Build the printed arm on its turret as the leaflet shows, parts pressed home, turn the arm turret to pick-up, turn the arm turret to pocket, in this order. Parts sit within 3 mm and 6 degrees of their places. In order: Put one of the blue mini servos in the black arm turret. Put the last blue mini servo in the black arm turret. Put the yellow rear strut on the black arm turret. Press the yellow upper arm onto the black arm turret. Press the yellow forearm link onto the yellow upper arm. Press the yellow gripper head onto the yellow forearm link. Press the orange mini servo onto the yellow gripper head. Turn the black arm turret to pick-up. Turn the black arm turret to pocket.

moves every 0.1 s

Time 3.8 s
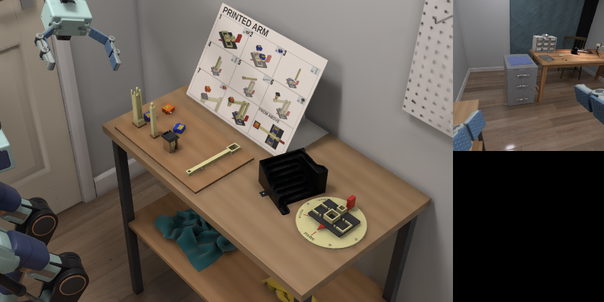C540 R421699557539531413419468452138e313673650

hold
R500498500
R500492500e500492500
R500485500e500484500
R500479500e500479500
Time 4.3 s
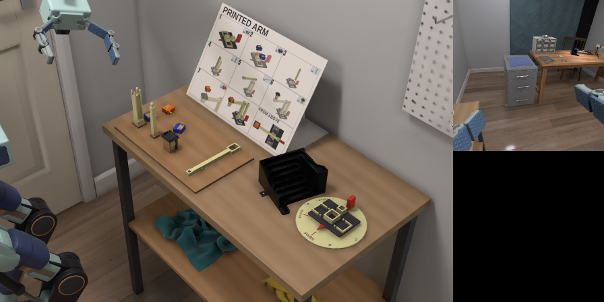C540 R421694557539531413419468452138e312670650

R500475500e499477498
R500474500e499477498
R500478500e500479500
R500479500e500479500
R500480500e500480500
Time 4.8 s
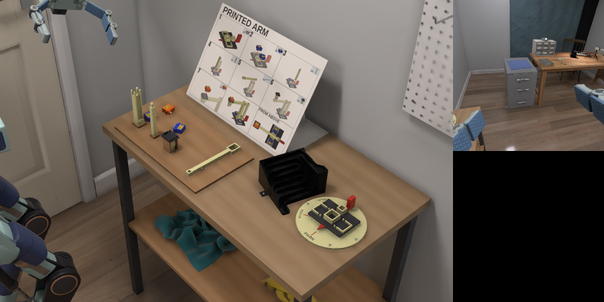C540 R421682557539531413419468452138e312658649

R500481500e500481501
R500480500e501481501
R500481500e501481501
R500481499e500480500
R500483500e500481501
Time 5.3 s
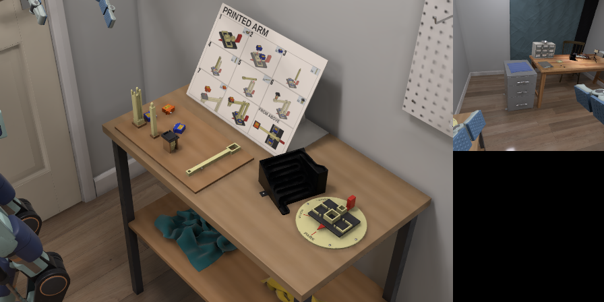C540 R421671557539531413419468452138e312647649

R500489500e501484503
R500496500
hold
hold
hold
hold
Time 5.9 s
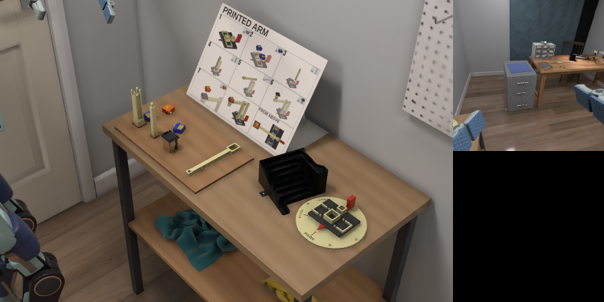C540 R421669557539531413419468452138e313643650

hold
B500499500
B501496500
B502494500
B502491500
B503489500
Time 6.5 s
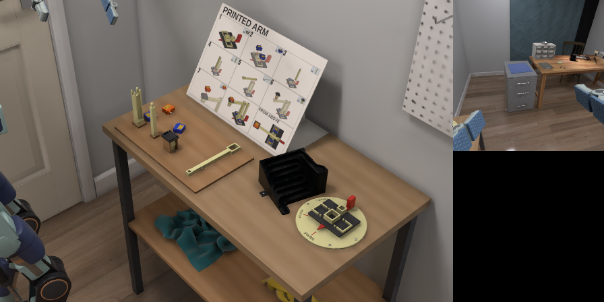C540 R424669555539531413419468452138e314643648

B503487500
B504485500
B504483500
B505481500
B506479500
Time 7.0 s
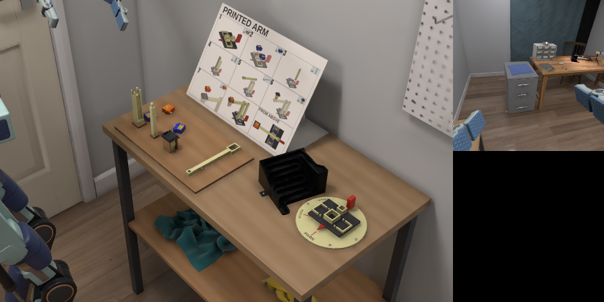C540 R430669548539531413419468452138e321643642

B506477500
B506475500
B507473500
B508472500
B508470500
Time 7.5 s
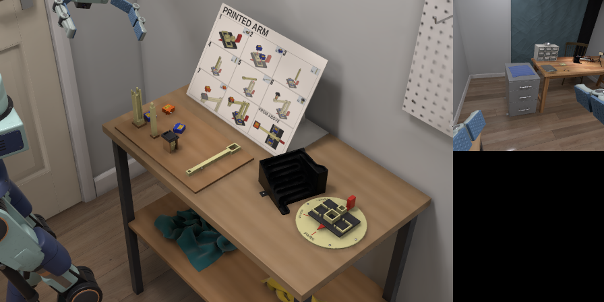C540 R441669538539531413419468452138e331643632

B508468500
B508467500
B509466500
B510464500
B510464500
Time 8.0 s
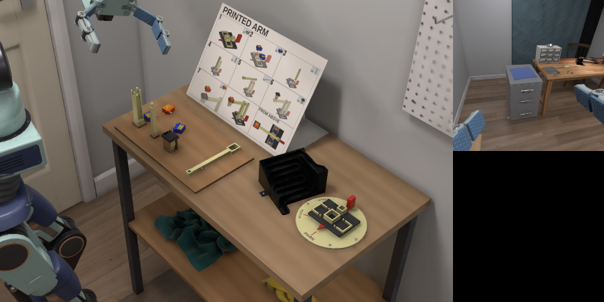C540 R455669525539531413419468452138e344643619

B509462500
B509462500
B510461499
B511460499
B511460500
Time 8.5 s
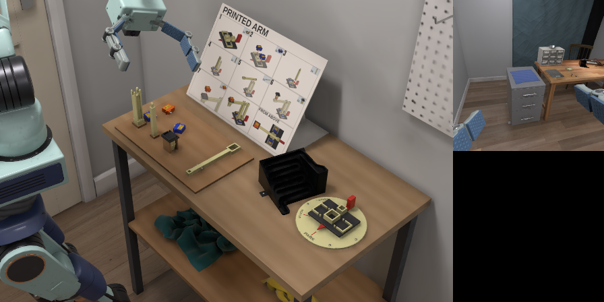C540 R470669510539531413419468452138e360643604

B511460500
B510459500
B510459500
B511459500
B511459500
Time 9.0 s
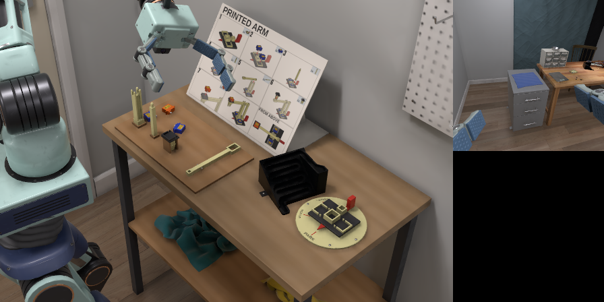C540 R487669494539531413419468452138e376643588

B510460500
B510460500
B510461500
B510462500
B510463500
